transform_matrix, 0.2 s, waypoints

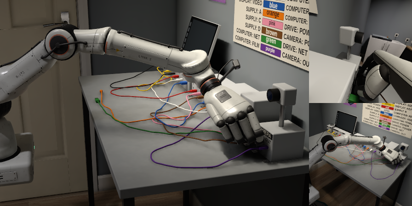R 819 -442 831, 42 -18 -89, -5 -98 18, 7, tips 24 47 155, 25 87 157, 9 62 104, -14 56 91, -30 56 83. Base. Camera 268 -1483 1327, 23 92 -31, 97 -24 -1
matrix: 0.905 -0.049 0.423 0.819 0.032 -0.982 -0.184 -0.442 0.424 0.180 -0.887 0.831; gripper: 0.007; thumb: 0.024 0.047 0.155; index: 0.025 0.087 0.157; middle: 0.009 0.062 0.104; ring: -0.014 0.056 0.091; little: -0.030 0.056 0.083
base: 0.000 0.000 0.000

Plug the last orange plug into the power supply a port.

matrix: 0.906 -0.040 0.421 0.808 0.027 -0.988 -0.152 -0.441 0.422 0.149 -0.894 0.844; thumb: 0.024 0.046 0.154; index: 0.025 0.087 0.156; middle: 0.009 0.062 0.106; ring: -0.014 0.056 0.092; little: -0.030 0.056 0.084
